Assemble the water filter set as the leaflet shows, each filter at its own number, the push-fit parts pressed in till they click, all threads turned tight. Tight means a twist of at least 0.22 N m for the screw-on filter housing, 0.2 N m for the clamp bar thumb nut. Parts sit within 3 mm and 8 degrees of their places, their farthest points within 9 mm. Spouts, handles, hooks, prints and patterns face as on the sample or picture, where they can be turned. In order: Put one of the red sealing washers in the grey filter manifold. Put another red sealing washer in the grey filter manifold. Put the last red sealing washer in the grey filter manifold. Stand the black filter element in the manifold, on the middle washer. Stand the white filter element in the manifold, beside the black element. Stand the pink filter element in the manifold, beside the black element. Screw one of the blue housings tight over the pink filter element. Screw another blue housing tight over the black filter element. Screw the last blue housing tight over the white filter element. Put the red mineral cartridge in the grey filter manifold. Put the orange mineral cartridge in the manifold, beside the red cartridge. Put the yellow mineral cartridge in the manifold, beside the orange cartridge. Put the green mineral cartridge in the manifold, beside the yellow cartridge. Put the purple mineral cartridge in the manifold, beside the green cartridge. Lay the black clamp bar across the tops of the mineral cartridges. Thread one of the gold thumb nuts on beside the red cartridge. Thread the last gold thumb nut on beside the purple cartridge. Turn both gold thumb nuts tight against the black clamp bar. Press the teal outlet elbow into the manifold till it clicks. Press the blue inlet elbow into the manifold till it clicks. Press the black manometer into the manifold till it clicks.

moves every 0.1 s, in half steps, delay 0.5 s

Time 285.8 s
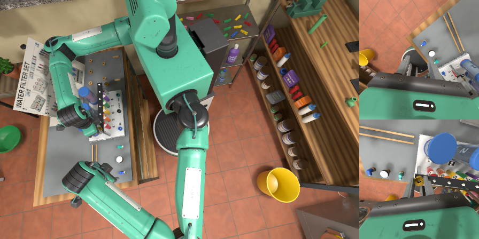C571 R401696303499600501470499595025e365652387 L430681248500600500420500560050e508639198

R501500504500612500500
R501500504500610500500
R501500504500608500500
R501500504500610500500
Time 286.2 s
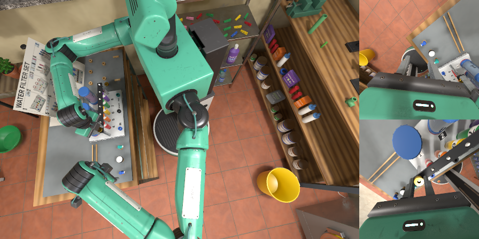C571 R401696303499600501540499592025e365653387 L430681248500600500420500560050e508639198

R501500504500610500500
R501500504500610500500e501506499
R501500504500610500500
R501500504501608499500e497480500
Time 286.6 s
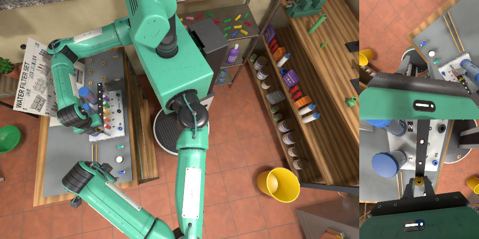C571 R401696303500600500597500523025e365656387 L430681248500600500420500560050e508639198

R501500504501610499500e496474501
R501500504500610500500
R501500504500610500500
R501500504500610500500
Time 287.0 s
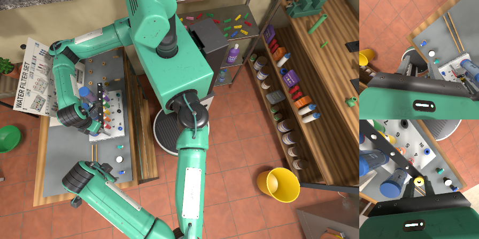C571 R401696303500600500583501444025e366657386 L430681248500600500420500560050e508639198

R501500504500612500500
R501500504500610500500
R501500504500602500500
R501500504500564500500
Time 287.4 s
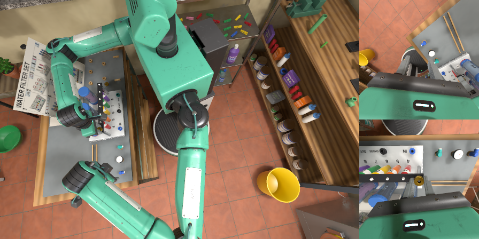C571 R401696303500600501515501401025e365655387 L430681248500600500420500560050e508639198

R501500504500524500500
hold
hold
R501498504500500500500
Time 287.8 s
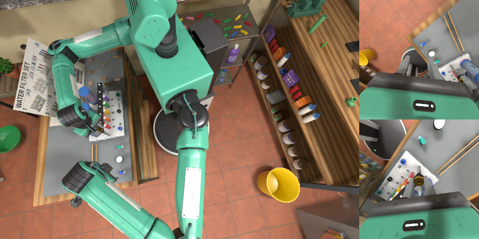C571 R401697303500600501446500416025e365656387 L430681248500600500420500560050e508639198

hold
hold
hold
R501498504500498500512
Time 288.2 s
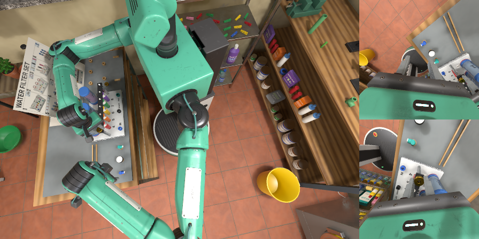C571 R401697303500600501424500435025e366657386 L430681248500600500420500560050e508639198

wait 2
R500490503
R501478504500496500500
R499468514500486500500e494468508 L495496515500496500500
R496462525500474500500e489452523 L487494530500490500500
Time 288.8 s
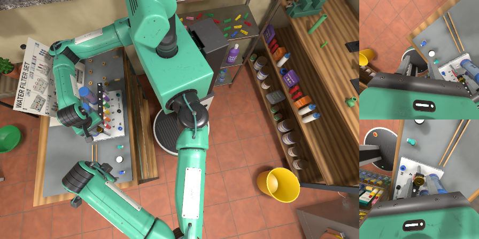C571 R401697303500600501424500435037e366657386 L430681248500600500420500560050e508639198

R492464542499456501500e488456538 L473492554499484501500
R490472555499440501506 L460492573499478501500
R488480562500430500500 L452494588500472500500
R486484563500428500500 L449496590500470500487
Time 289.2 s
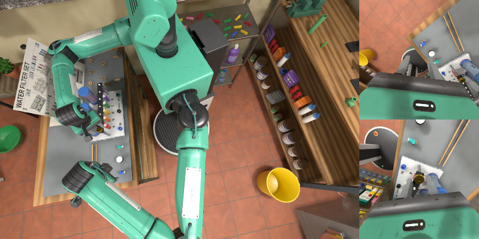C571 R401694303500600501426500433037e365656386 L430681248500600500420500560050e508639198

R486488566500424500500 L450500592500468500500
R489490566500424500500 L452502591500468500500
R489492566500424500500 L450506592500468500500e398488550
R487494567500424500500 L449510593500470500500
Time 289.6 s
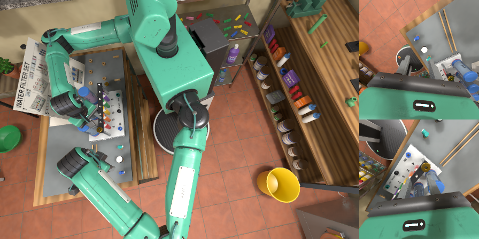C571 R398687314499600500461500408043e362647397 L422680263500600500411500546050e491637201

R487496567500424500500 L452514588501472501500
R487496567501424501500 L458522580501472501500
R489498566501424501500 L469530562499478501500
R489502563500424500500 L479534543499486501500
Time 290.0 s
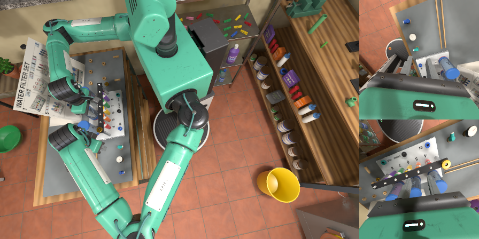C571 R396685326499600500510500400043e361647408 L412680280500600500403500526037e474637207

R489504563500424500500 L490528522501492501500
R489504563500424500500 L498520507
R489504563501424501500 L501510501
R489508563501424501500
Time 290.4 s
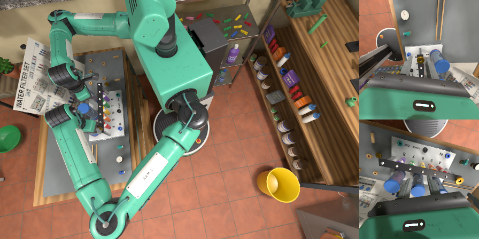C571 R393684341499600500562500421043e362648424 L402685298500600500400500505037e455636219

R489510563500424500500
R488512564500422500500e535498579
R488516564501424501500
R489520563501424501500
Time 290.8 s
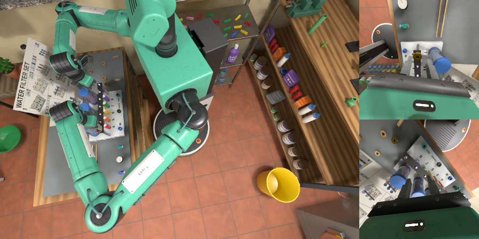C571 R390686356500600500597500474043e367650444 L400690302500600500400500500037e449639223

R489528563501424501500 L503500497
R489536563501424501500
R491550559500430500500
R491566550500440500500
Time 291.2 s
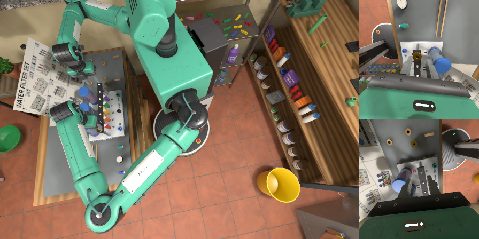C571 R387688369500600500597500524043e373650457 L399690303500600500400500500037e449639223

R495582537501456501500
R499592523501472501500
R501586507500486500500
R501578501
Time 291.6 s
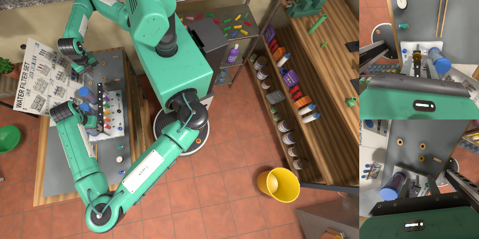C571 R384696382500600500569500572043e383651472 L399691302500600500400499500037e449639223

R504556499
R504532499e495506491
R504512499
hold
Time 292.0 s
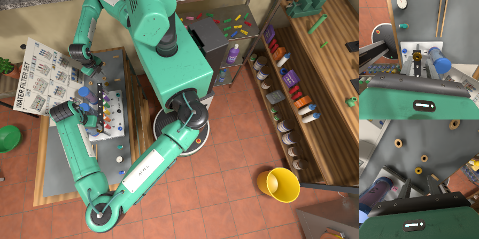C571 R383714390500600500546500589043e391654481 L400691302500600500400500500037e449639223

R503498500
hold
hold
hold
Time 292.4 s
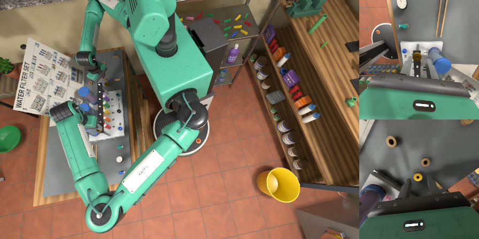C571 R383725390500600500545500589043e391657480 L399691302500600500400500500037e449639223

R503498497
R503498495
R504498496
hold
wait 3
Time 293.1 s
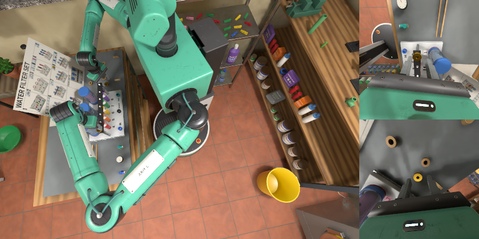C571 R383725390500600500545500589043e391657481 L399691302500600500400500500037e449639223

R503498497
hold
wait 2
R500514497
R497530497
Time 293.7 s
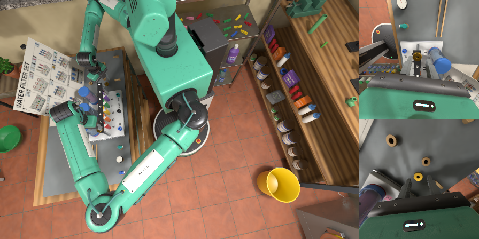C571 R383725389500600500545500589043e391658480 L399691302500600500400500500037e449639223

R499528499
R501518499
hold
R504500499
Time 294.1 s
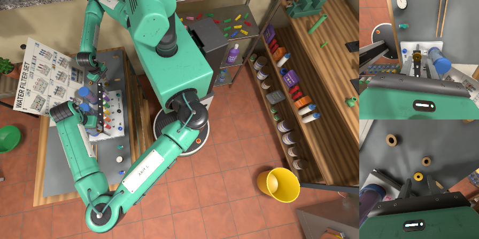C571 R383725389500600500545500589043e391658480 L399691302500600500400500500037e449639223

hold
R501498499501500501467
hold
R504498499500500500500
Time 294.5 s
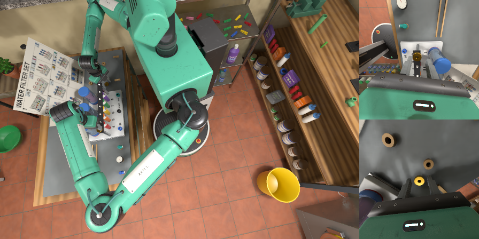C571 R382731389501600500545500589043e391660479 L399691302500600500400500500037e449639223

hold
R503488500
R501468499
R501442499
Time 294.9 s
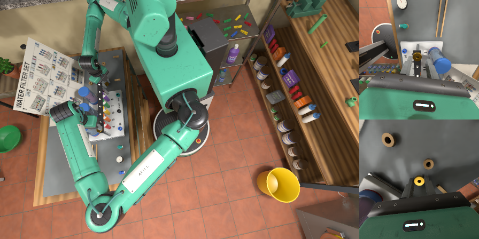C571 R382731389500600500545500589025e390660479 L400691302500600500400500500037e449639223

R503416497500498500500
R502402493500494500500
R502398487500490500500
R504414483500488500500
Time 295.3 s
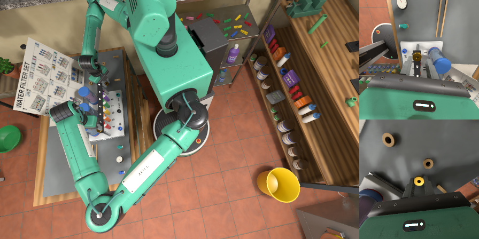C571 R383729389500600500545500589025e391660479 L399691302500600500400500500037e449639223

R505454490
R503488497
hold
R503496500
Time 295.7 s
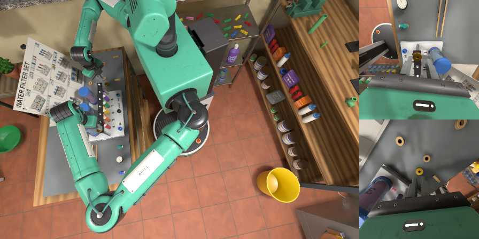C571 R383709387500600500541500591010e390654479 L400691302500600500400500500037e449639223

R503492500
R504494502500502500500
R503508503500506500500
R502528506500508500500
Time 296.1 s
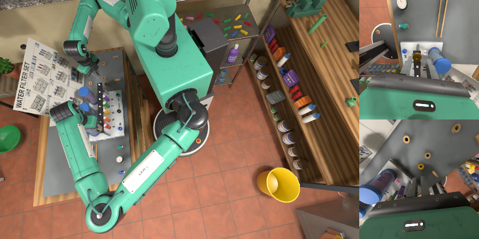C571 R383703386500600500538500592010e388653478 L399691302500600500400500500037e449639223

R501556507500508500500
R501576507501506501533
R504578504501504501500
R504568502500502500500
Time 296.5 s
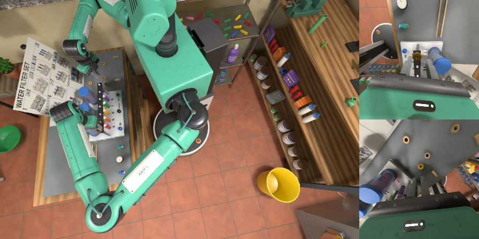C571 R383703387500600500540500591010e389653479 L400691302500600500400500500037e449639223

R503546500
R503524500
R504508499
hold
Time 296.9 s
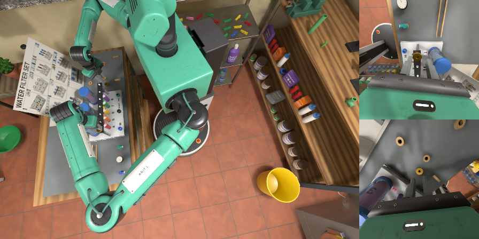C571 R383718388500600500545500589040e390657480 L399691302500600500400500500037e449639223

hold
R501498499
hold
hold
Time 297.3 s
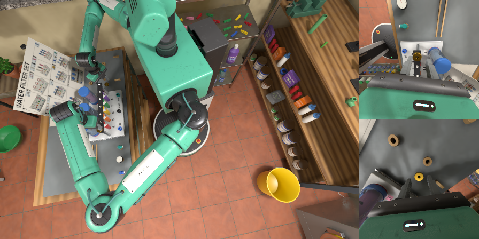C571 R383725388500600500545500589043e391659479 L399691302500600500400500500037e449639223

hold
R501514499
R500530500
R500528500
R503516500
R503508500
hold
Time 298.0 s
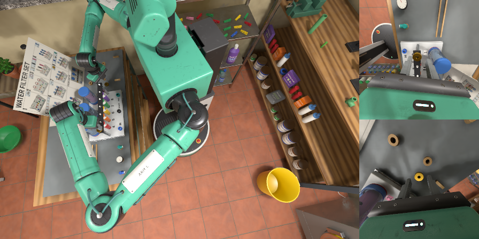C571 R383725388500600500545500589043e391659479 L399691302500600500400500500037e449639223

hold
R504498499500500500467
hold
hold
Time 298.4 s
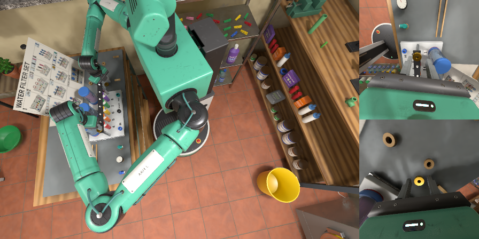C571 R382731388500600500545500589043e391661479 L399691302500600500400500500037e449639223

R501496499
R501494499
R501478499
R503456500
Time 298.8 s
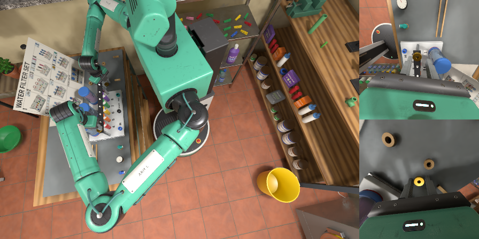C571 R382731388500600500545500589025e391662479 L399691302500600500400500500037e449639223

R501428499
R502410496500498500500e493468501
R505400490500492500500
R507398483501486501500
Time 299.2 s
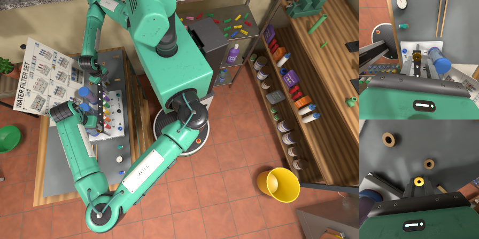C571 R382731388501600500545500589024e391661479 L399691302500600500400500500037e449639223

R507408475500478500500
R509416468501472499500
R511432464501468499500
R511450461500466500500
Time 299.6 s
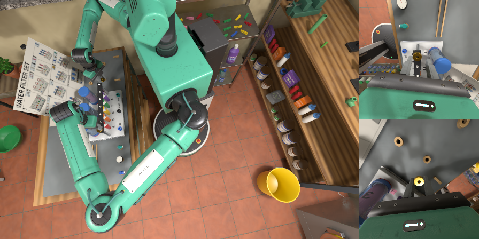C571 R382712388500600500542500591024e390655480 L400690302500600500400500500037e449639223

R512462460500464500500
R512472460500464500500
R511482461500466500500
R512492465500468500500e476498460
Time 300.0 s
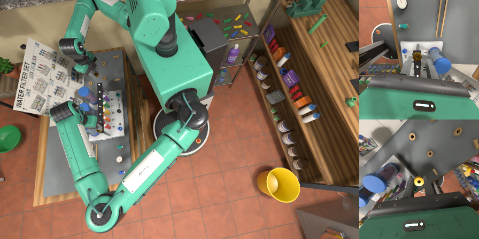C571 R384694381500600501524499597024e383652472 L399691302500600500400500500037e449639223

R510502472499474501500
R508510479499482501500
R508514488500490500500
R503514495500496500500
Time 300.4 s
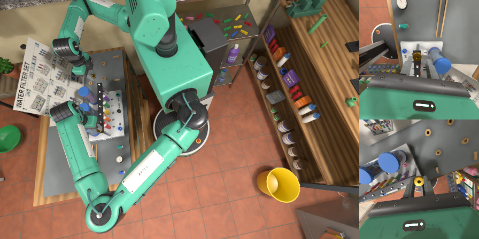C571 R386688373500600501497499600024e376651463 L399691302500600500400500500037e449639223

hold
hold
hold
R504498499
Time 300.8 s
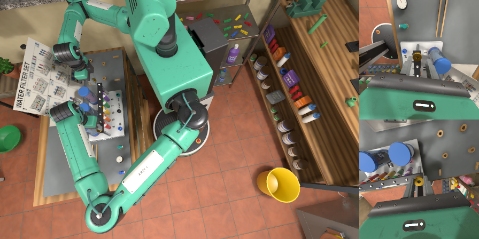C571 R387689369500600500483500599024e374652458 L400691302500600500400500500037e449639223

hold
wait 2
R507504502 L509514498
R513508502 L514528495
R515510502 L513530497
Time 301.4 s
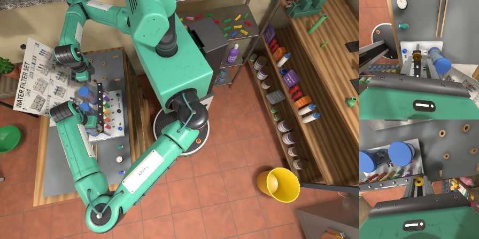C571 R387691368500600500482500598024e374653458 L400691302500600500400500500037e449639223

R515510502 L507522499
R510512502 L503510500
R504512502
R503512500
R503512500 L503498500500500500473
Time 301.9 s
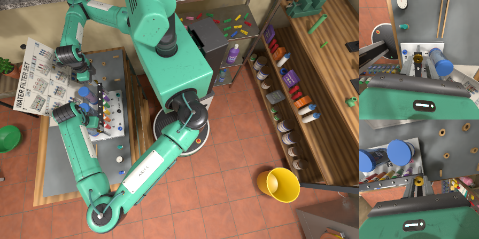C571 R388692369500600500482500598024e374654458 L401694302500600500400500500037e450642222

R503506500
hold
hold
R504502499500506500500 L503498497500508500500
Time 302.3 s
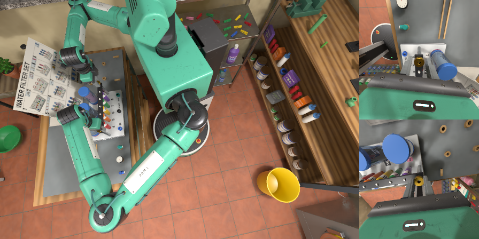C571 R389695369500600500482500598024e374655458 L401697302500600500400500500037e450643222

R504502499500544500500 L503498497500544500500
R504502499500584500500 L503498497500582500500
R504502499500604500500e499500496 L503498497500600500500
R504502499501610499500 L503498497500608500500
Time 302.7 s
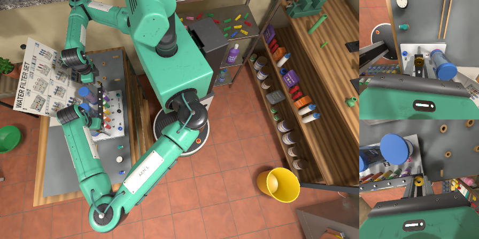C571 R389696369500600500482500598024e375655459 L401697302500600500400500500025e450643222

R504502499501608499500 L503498497500606500500
R504502499500610500500 L503498497500606500500e499496501
R504502499500608500500 L503498497500606500500
R504502499500608500500 L503498497500608500500
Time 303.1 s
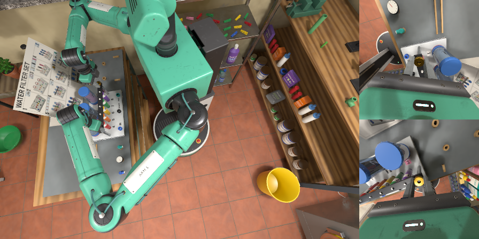C571 R389696369500600500523500597024e375655459 L401697302500600500408500540025e450643222

R504502499500610500500e500504500 L503498497500608500500
R504502499500610500500 L503498497500606500500
R504502499500610500500 L503498497500606500500
R504502499500608500500e499500499 L503498497500606500500
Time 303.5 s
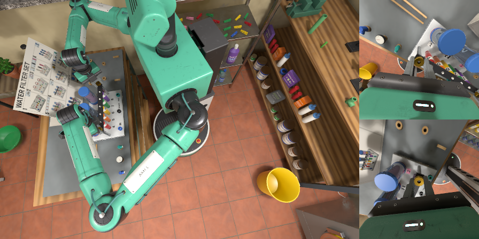C571 R389697369500600500581500559024e375656458 L401697302500600500455500589025e450643223

R504502499500610500500 L503498497500608500500
R504502499499610499500 L503498497500608500500e500498500
R504502499500610500500 L503498497500608500500
R504502499500610500500 L503498497501606499500
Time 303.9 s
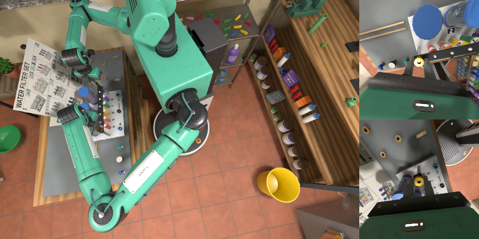C571 R389697369500600501598501482024e375657458 L401697302500600500532500595025e450643223

R504502499499610499500 L503498497501606499500
R504502499500608500500 L503498497500606500500
R504502499500608500500e499500499 L503498497500606500500e500496500
R504502499499610499500 L503498497500606500500
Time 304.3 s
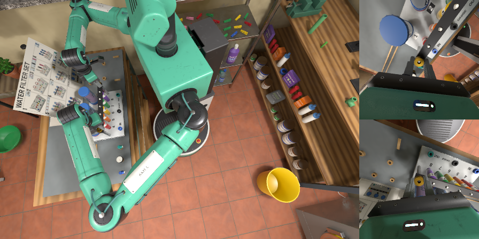C571 R389697369500600500555500417024e375657458 L401697302499600500590501543025e450643223

R504502499499610499500 L503498497500606500500
R504502499500602500500 L503498497500606500500
R504502499500564500500 L503498497500606500500
L503498497500606500500
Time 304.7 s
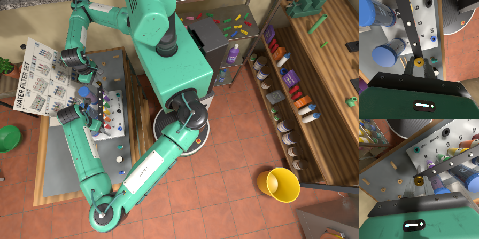C571 R389697369500600501469500405024e375658458 L401697302499600500590501457025e450643222

L503500497500604500500e499496501
L503500497500604500500
L503500497500604500500
L503500497500598500500
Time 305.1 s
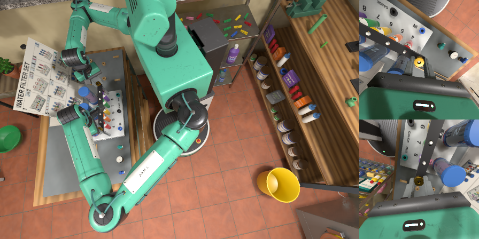C571 R389697369500600501415500447024e375658458 L401697302499600500541501409025e450643222

L503498497500562500500
L503498497500524500500
hold
hold
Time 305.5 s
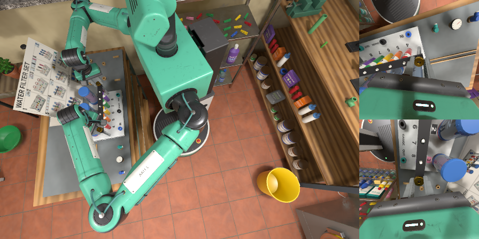C571 R389697369500600501410500456024e375659458 L401697302500600500456500410025e450642222

R501498499
hold
hold
hold
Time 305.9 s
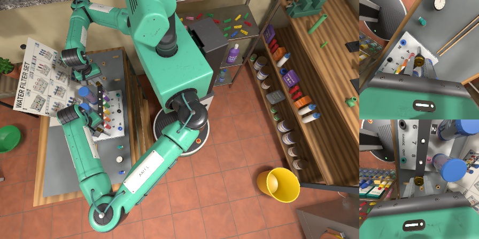C571 R389697369500600501410500456024e375659458 L401697302500600500426500433025e450643222

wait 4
R501498499500500500513 L503498497500498500511
hold
R504498499
R504500499500472500500 L503498500500470500500
R504500499500428500500 L504498502500426500500
R504500499500400500500 L503500500500398500500
R504498499500392500500 L503500500500392500500
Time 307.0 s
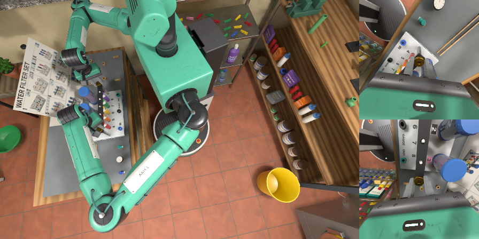C571 R389697369500600501410500456034e375659458 L401697302500600500425500433036e450643222

R503498500500388500500 L503498500500390500500
R503498500499390501500 L503498500499390501500
R503498500499392501500e500492503 L503500500499390501500e500496500
R503496500500390500500 L503500500500388500500
